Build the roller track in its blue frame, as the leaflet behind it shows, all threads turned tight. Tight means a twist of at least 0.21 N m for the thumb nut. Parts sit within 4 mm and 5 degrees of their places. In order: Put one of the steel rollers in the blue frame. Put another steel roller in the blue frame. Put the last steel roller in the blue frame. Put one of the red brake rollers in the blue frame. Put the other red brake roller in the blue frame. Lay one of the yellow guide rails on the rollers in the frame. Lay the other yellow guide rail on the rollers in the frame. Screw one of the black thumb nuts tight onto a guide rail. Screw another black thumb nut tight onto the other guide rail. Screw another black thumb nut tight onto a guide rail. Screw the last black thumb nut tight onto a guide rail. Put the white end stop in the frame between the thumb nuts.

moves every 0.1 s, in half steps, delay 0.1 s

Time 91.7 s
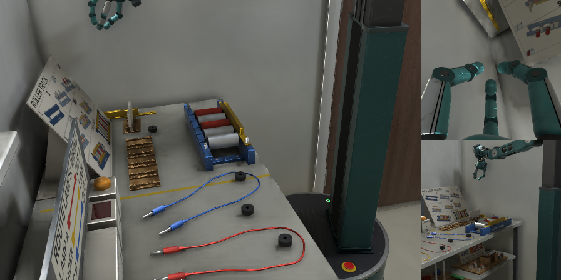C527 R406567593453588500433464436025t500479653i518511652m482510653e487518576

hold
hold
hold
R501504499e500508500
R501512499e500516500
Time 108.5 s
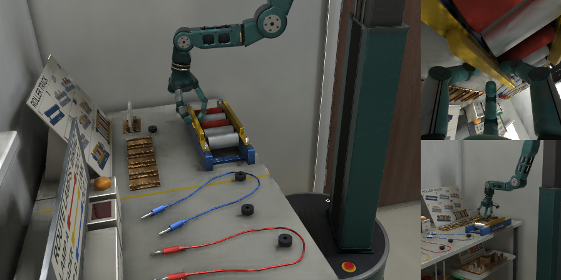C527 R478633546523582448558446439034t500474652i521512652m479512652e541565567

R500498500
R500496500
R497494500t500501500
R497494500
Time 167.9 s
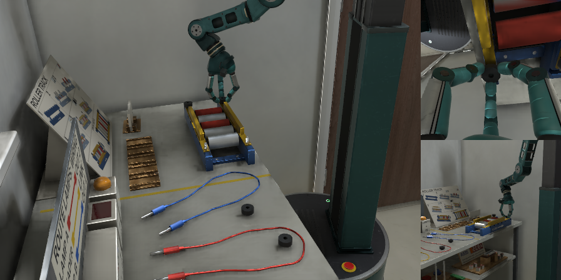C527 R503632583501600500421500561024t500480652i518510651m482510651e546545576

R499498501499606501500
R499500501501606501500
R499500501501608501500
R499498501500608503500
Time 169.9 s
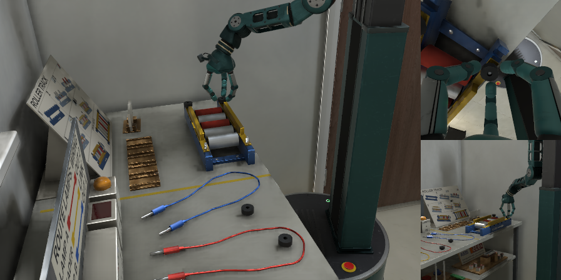C527 R503630584500600500592500540037t500473652i523513651m477514652e575549565

R497500500499392499500
R499500499499392499500m499501500
R500500500499392499500
R500500500500392497500
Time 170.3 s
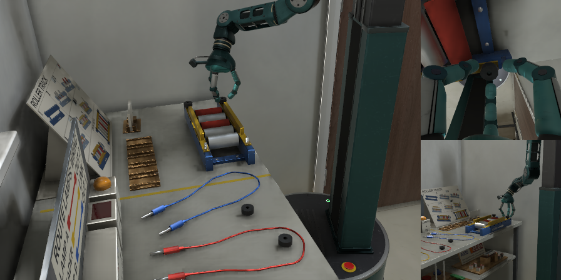C527 R503630584499600500537500593042t500470652i526515652m475515652e564549571

R500500500500392497500
R500500500500392497500
R500500500500392497500
R500500500501392499500
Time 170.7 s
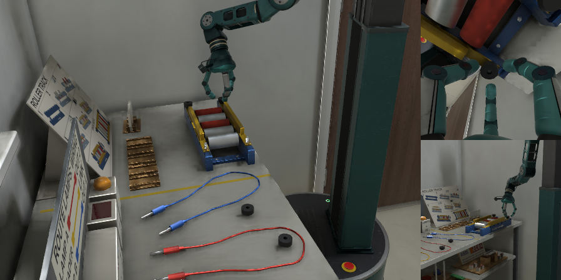C527 R503630584499600500458500591043t500470652i526515652m474515652e551547575

R501500499500392500500
R500500497500392500500
R500500497501392499500
R499498499501392499500
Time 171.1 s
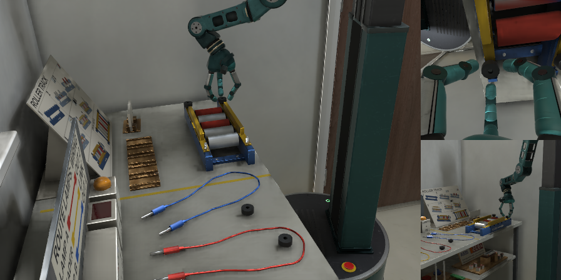C527 R503630584499600500403500523043t500470652i526515652m474515652e544545573

R500500500500394500500
R500500500500394500500
R501500499501392499500
R501500499503392500500
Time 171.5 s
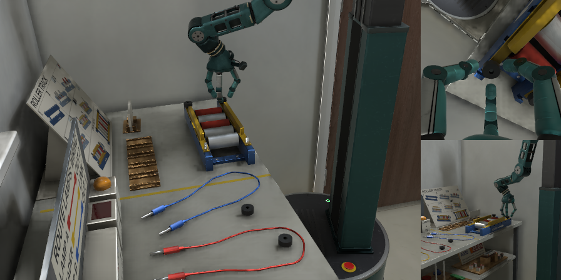C527 R503630584500600499411500455043t500470652i526515652m474515652e547546570

R503500500501394501500
R503500500500394500500
R501500499500392500500
R500502500500392500500
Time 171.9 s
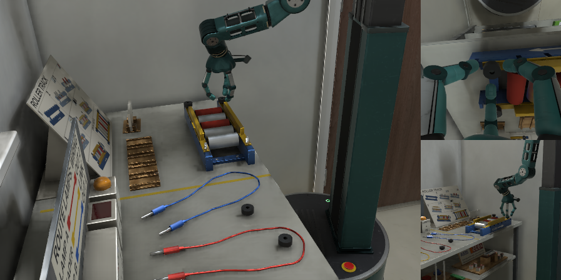C527 R503630584501600500481500402043t500470652i526515652m474515652e563549567

R501506499499394501500
R501510499500406503500t500503500i497498500m503498500
R501510499500444503500t500508500i492495500m508496500
R501506499t500506500i495497500m505497500
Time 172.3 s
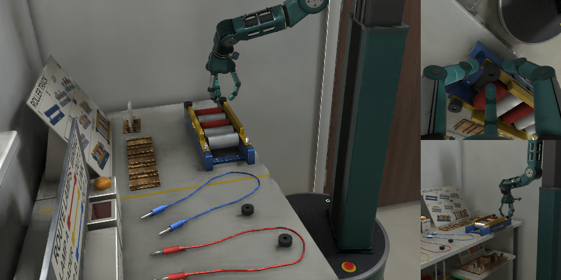C527 R503631583501600501551500414039t500472652i524514652m476514652e573549567

Rt500507498i490494496m509495496
Rt500501500i498499500m502499500
Rt500503501i501501501m499501501
R500500500t500506498i491495496m508495497
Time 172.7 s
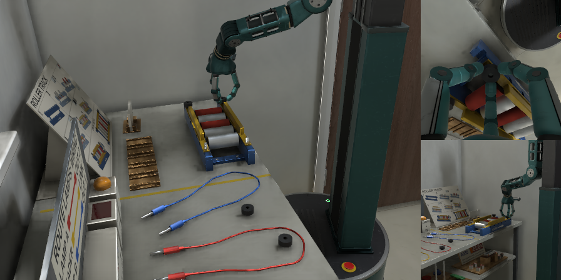C527 R503632583500600500553500415027t500478651i518511651m481511651e574549567

R500502500500512500500t500515493i479488488m520488489
R500502500500552500500t500521488i472484481m527484482
R499500499500588500500t500519489i474485483m526485483
R499500499500604500500
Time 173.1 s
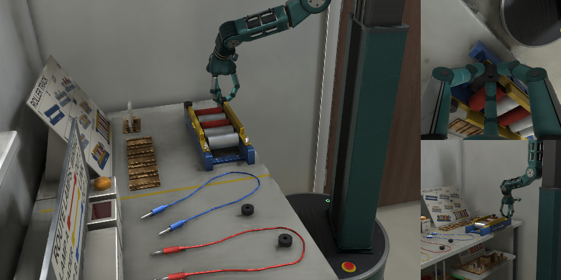C527 R503632583500600500530500405023t500481651i517510651m482510651e568549567

R499500499499608499500t500519489i474485483m526485483
R499500499499608499500
R499500499499608499500
R499500499499608499500
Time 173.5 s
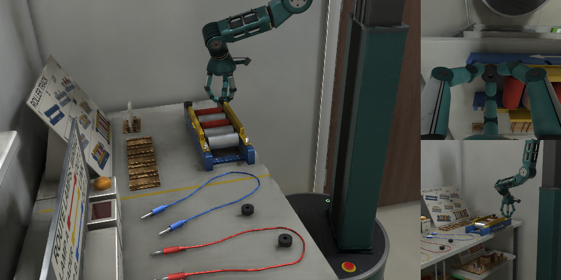C527 R503632583499600500453500412023t500481651i517510651m482510651e554548568

R497500500499608499500
R497500500499608499500
R497498500499608499500
R497498500499608499500
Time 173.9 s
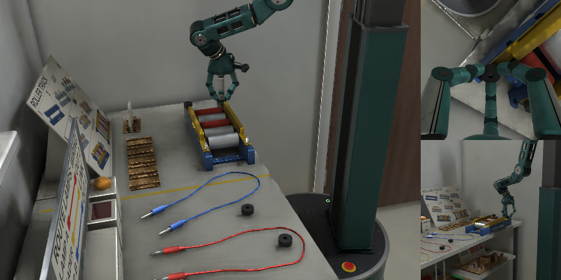C527 R503632583500600500407500463023t500481650i517510651m483510651e546546570

R499500501500610500500
R499500501500608500500
R499498501499608501500
R499500501499608501500
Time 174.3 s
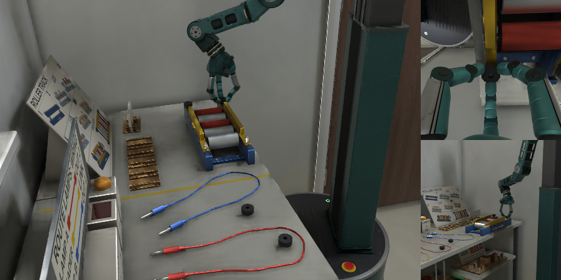C527 R503632583500600501409500542023t500480650i517510651m483510651e544545575

R499500501499608501500
R500498503500608500500
R500498503500608500500
R500500503500608500500
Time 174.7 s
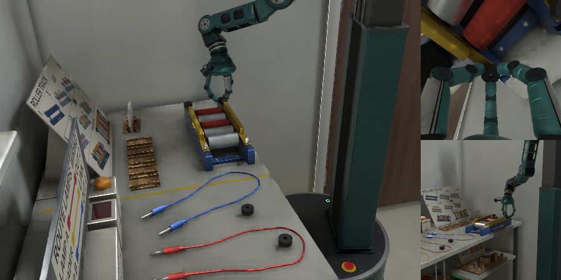C527 R503632583501600500477500597023t500480651i517510651m483510651e555547575

R500500503501608501500
R501498501501606501500
R501498501500608503500
R501500501501608501500
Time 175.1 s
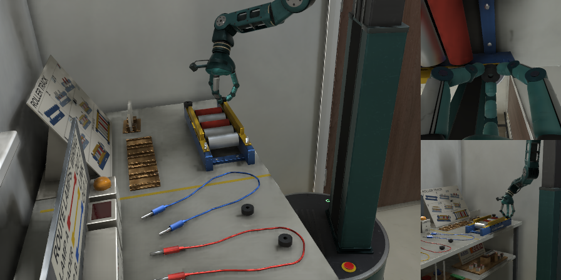C527 R503632583501600500545500589023t500480651i517510651m482510651e564549570

R501498501501604501500
R501498501501594501500
R503500500500584500500
R500500497501566501500t500521489i477486484m527484482
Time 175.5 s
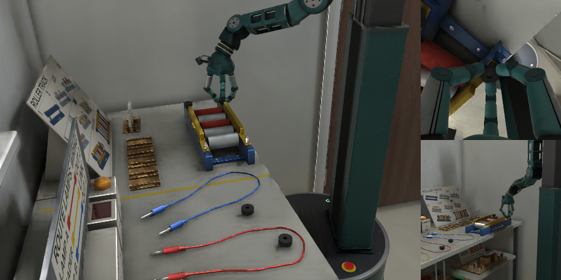C527 R503632584501600500596500527023t500480651i515509651m482510651e576549565

R500500497501534501500
hold
hold
Rt500517492i480488487m522486486
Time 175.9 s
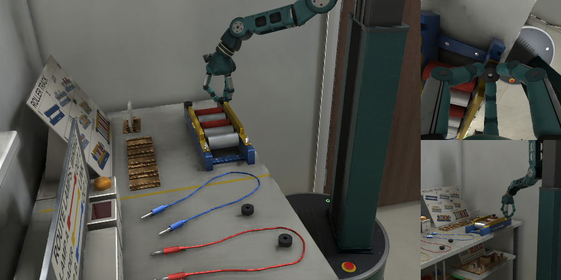C527 R503632583500600500600500506023t500480651i516509651m482511651e578548565

Rt500507497i492495496m509494496
R500498500t500499500i500500501m500500501
Rt500499500i501500500m499501500
Rt500498500i501501500
Rt500498500i501501499m499501499
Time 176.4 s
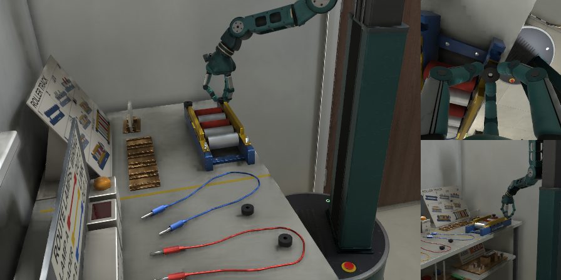C527 R503632583500600500600500505028t500478651i518511652m480512652e578548564

Rt500495500i505503500m496502500
Rt500495501i507504500m495503500
Rt500496501
Rt500497501i504502501
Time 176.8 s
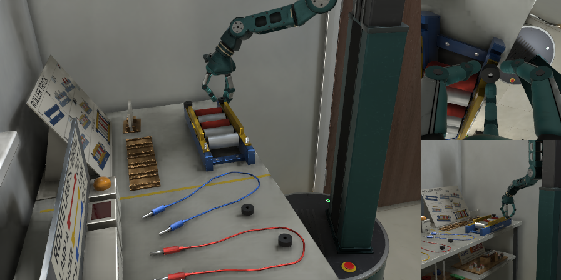C527 R503632583500600500600500505038t500473652i523513652m476514652e578548564

hold
hold
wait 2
R500478497
R501460490500498500500
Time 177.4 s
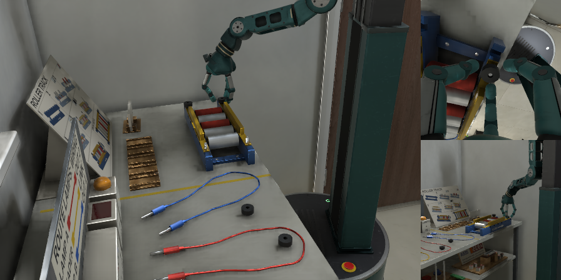C527 R503630583500600500600500505043t500471652i526515652m474515652e579548564

R503460463500488500500t500503499i495497498m504498499
R506470435500478500500t500501500i499499500m501500500
R508476411500470500500t500503499i496498499m503498499
R508482397499464499500t500499501i501501501m499501501
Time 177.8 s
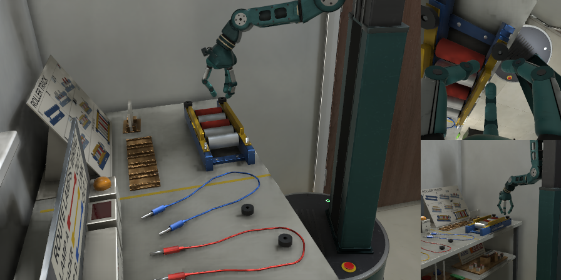C527 R504624574500600501599500516039t500472652i524514652m476514652e583548565

R508484391497462500500
R509484390497464500500
R509484390497464500500
R507484390497464500500
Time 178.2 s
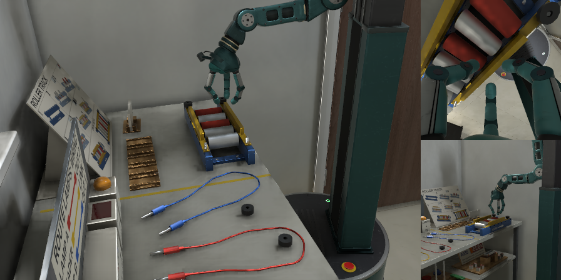C527 R506619547500600501589500545040t500471653i524514652m475514652e584548571

R508484388497462500500
R508484388497462500500
R509484390499464499500
R508484388499464499500
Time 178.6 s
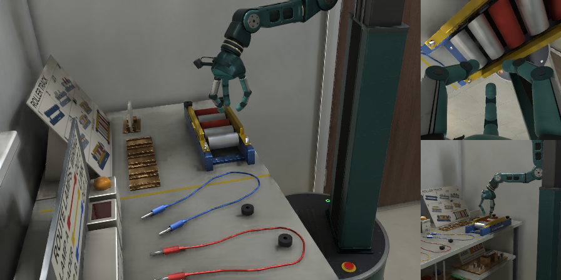C527 R508616527499600501576500566040t500471653i524514652m475514652e578548572

R508484388499462499500
R508484388497462500500
R508484388499462499500
R507482390499464499500
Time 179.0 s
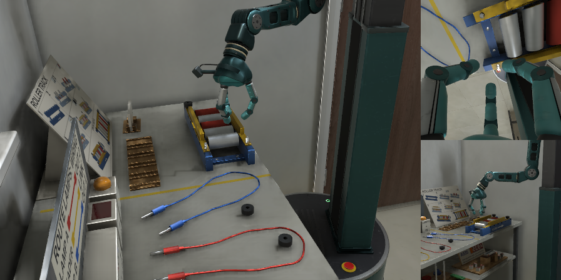C527 R510613500499600501552500586040t500471653i524514652m475514652e565549562

R507482390499464499500
R508484391497462500500
R509484390497462500500
R509482390499464499500
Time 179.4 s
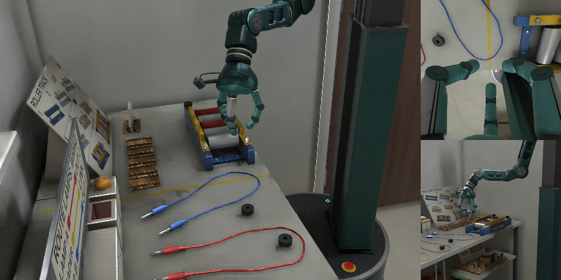C527 R512609476499600500526500597040t500471653i524514652m475514652e555545547

R508482391499464499500
R508482394499464499500
R508486411499470499500
R505488431497478500500
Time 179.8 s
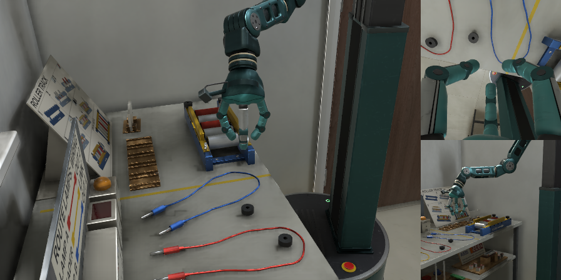C527 R514606456500600501503499600040t500471653i524514652m475514652e548538532

R503492458497484500500
R502494473499490501500
R502496482500494500500
R502496482499494499500
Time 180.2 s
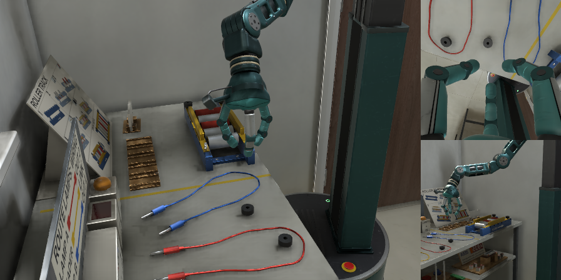C527 R514605447500600500492500600040t500471653i524514652m475514652e544531521

R502498487
hold
hold
hold
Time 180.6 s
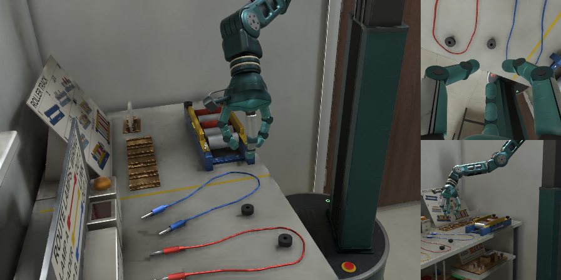C527 R515604445500600500490500599040t500471653i524514652m475514652e543528518

hold
hold
R499504501
R500512500e500514500
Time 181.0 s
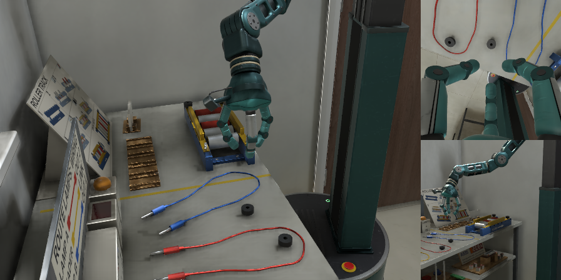C527 R514605445500600499490501600040t500471653i524514652m475514652e543528519

R500526500e500530500
R500540500e500540500
R500548500e500540497
R500550500e499538496
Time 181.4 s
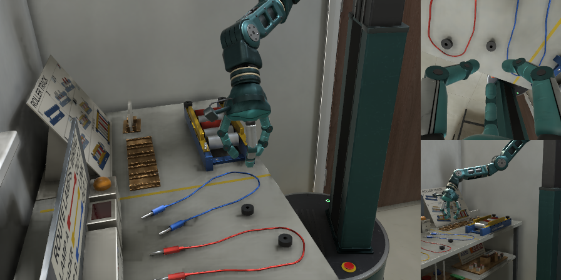C527 R514611445500600499490501600040t500471653i524514652m475514652e543534519

R500546500e500538497
R500540500e500540500
R500540500e500540500
R500540500e500540500
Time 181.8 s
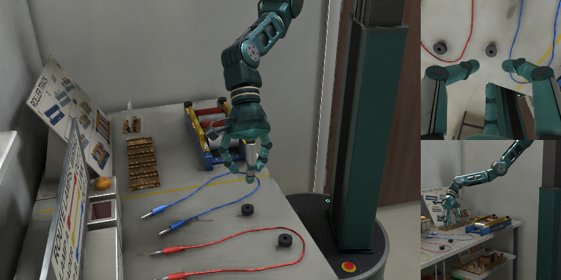C527 R515622445500600500490501600040t500471653i524514652m475514652e543544518

R500538500e500542500
R500540500e500542500
R500540500e500542500
R500538500e500542500
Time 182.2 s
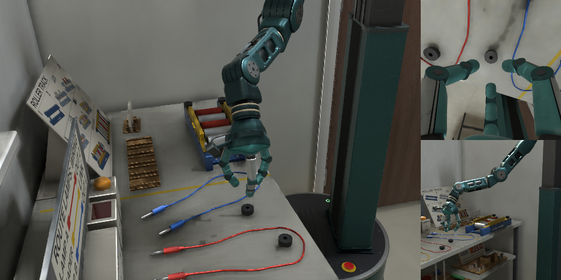C527 R515631445500600499490501600040t500471653i524514652m475514652e543553518

R500538500e501542501
R500534500e503544503
R500520500e503538503
hold
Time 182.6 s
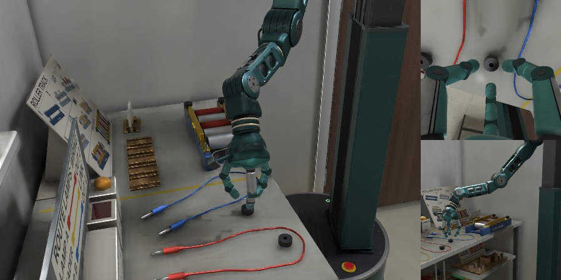C527 R515638445500600499490501600040t500471653i524514652m475514652e543562519

hold
hold
hold
hold
R499512501
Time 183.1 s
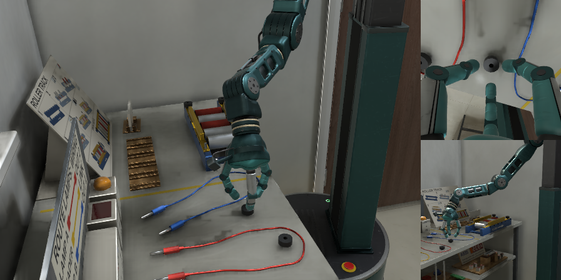C527 R515638445500600499490501600040t500471653i524514652m475514652e543562519

R499520501
R500524500
R499522499501500501500
R500522500
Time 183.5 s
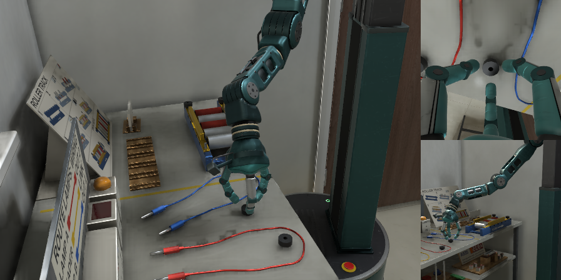C527 R514641445500600500490500600040t500471653i524514652m475514652e542561517

R500520500
R500514500
hold
hold
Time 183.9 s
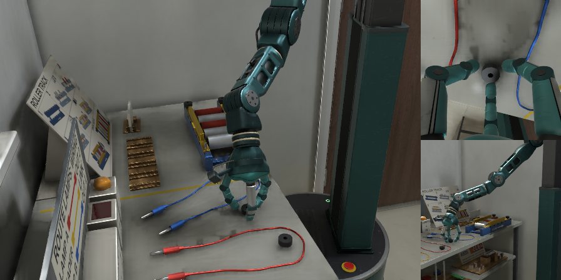C527 R514646445500600500490500600040t500471653i524514652m475514652e541558514

R500500503t500504500i498499500m502499500
Rt500506500i496497500m504497500
Rt500506500
Rt500505500i496497500m504497500
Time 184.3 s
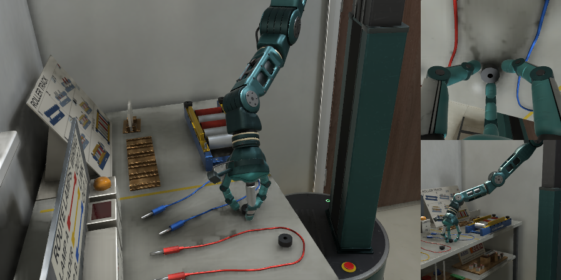C527 R514646445500600500490500600034t500476653i522513653m478513653e541558515

Rt500501500i498499500m502499500
Rt500506497i493496497m507496497
Rt500510495i488493494m512493494
Rt500512495i485492493m515491493
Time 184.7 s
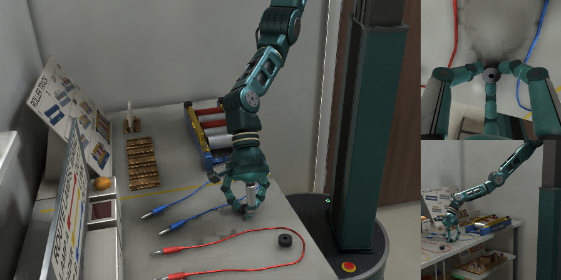C527 R514646445500600500490500600026t500480652i518511652m481511652e541558515

Rt500512495i485491492m516491492
Rt500513495i484491492m516491492
hold
Rt500512495i485491492
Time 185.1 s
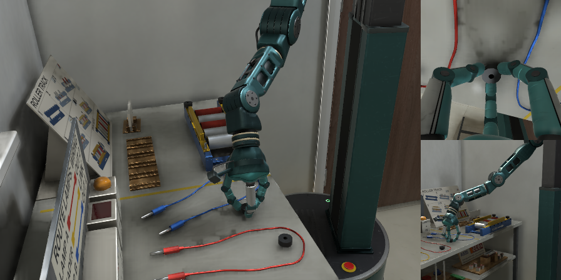C527 R514646445500600500490500600024t500481652i518510651m482510652e541558515

Rt500511495i486492493m514492493
R500498500t500510496i487493494m513493494
R500490500t500509496i488493494m512493494e500490500
R500474500e500472500
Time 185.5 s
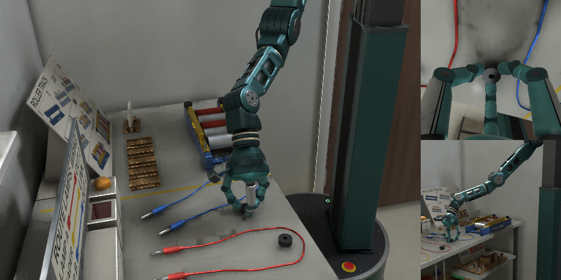C527 R514645445500600500490500600024t500481652i518510652m482510652e541558515

R500458500i489494495m511494495e501462501
R500452500t500509496e501462504
R501456501e501464504
R501466501e497456497
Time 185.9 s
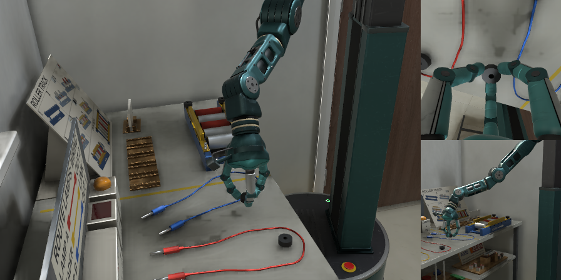C527 R514635445500600500490500600024t500481652i518510652m482511652e541550515

R501482501e497468494
Rt500508496
hold
hold
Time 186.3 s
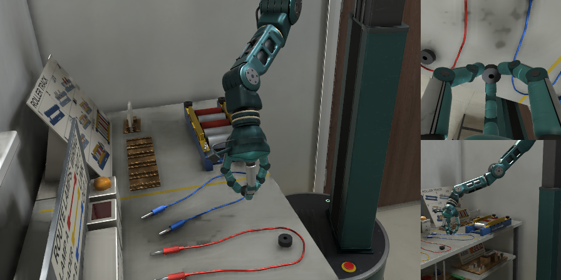C527 R514633445500600500490500600024t500480652i518510652m482511652e541546515

Rt500509496i488493494m512493494
R499500501500498500500t500510496i487493494m513493494
R496498510490480507500
R491496523480458514500
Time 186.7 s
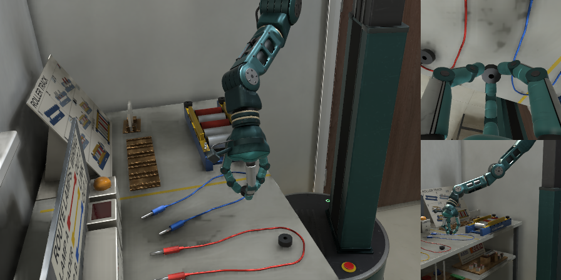C527 R514633445499600499488500599024t500481652i518510652m482511652e541545514

R491496537474440522500
R487492541473428532500
R485492545474422539500
R485494545478420544500
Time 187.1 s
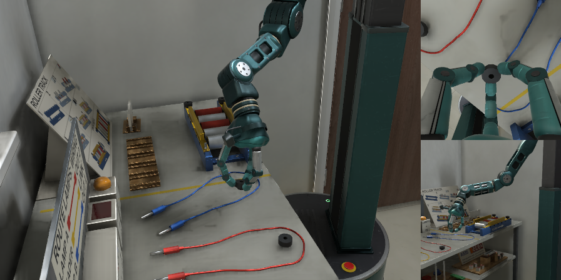C527 R511631453483595474437510577024t500481652i518510652m482511652e546560534

R485496545485422548500
R484494544492424552500i488494494m512493494
R484494544500426557500
R483494545505428559500
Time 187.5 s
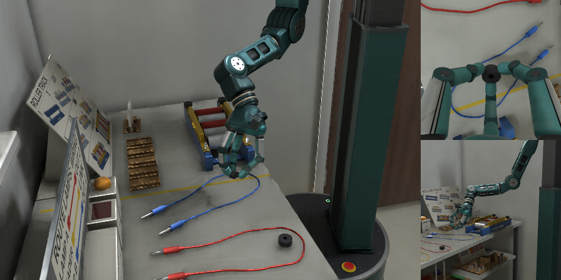C527 R507630461471584455408488536024t500481652i518510652m482511652e549564542

R483492545514430560500
R483492545519432560500
R483492542528432560500
R481492544535434558500
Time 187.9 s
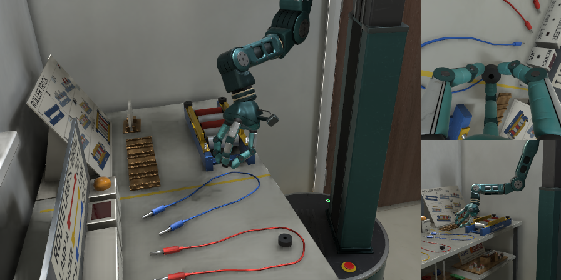C527 R504628471462574445417446484024t500481652i518510652m482511652e553567549

R481492544542434554500
R481490544548434551500
R480490542549434547500
R480490542552432541500
